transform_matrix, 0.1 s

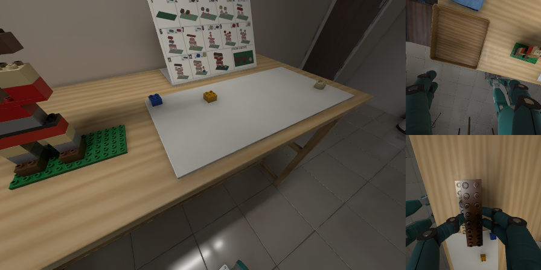R 506 72 968, 0 -1 -100, 97 -24 0, 25, tips 0 -22 145, 12 20 146, -12 21 146. L 441 400 1124, 0 0 -100, 0 -100 0, 126, tips 0 75 145, 12 -74 147, -12 -74 147. Base. Head -39 46. Camera 169 -51 999, 54 -44 -72, -63 -78 0
right matrix: 0.240 0.971 -0.001 0.506 0.971 -0.240 -0.010 0.072 -0.010 0.002 -1.000 0.968; gripper: 0.025; thumb: 0.000 -0.022 0.145; index: 0.012 0.020 0.146; middle: -0.012 0.021 0.146
left matrix: 1.000 0.001 0.003 0.441 0.001 -1.000 -0.001 0.400 0.003 0.001 -1.000 1.124; gripper: 0.126; thumb: 0.000 0.075 0.145; index: 0.012 -0.074 0.147; middle: -0.012 -0.074 0.147
base: 0.000 0.000 0.000
head: -0.679 0.798

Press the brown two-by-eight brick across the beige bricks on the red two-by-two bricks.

right matrix: 0.241 0.970 -0.001 0.492 0.970 -0.241 -0.014 0.075 -0.013 0.002 -1.000 0.965; gripper: 0.011; thumb: 0.000 0.006 0.132; index: 0.012 -0.003 0.137; middle: -0.012 -0.001 0.137
left matrix: 1.000 0.001 0.004 0.441 0.001 -1.000 -0.001 0.400 0.004 0.001 -1.000 1.124
head: -0.677 0.798
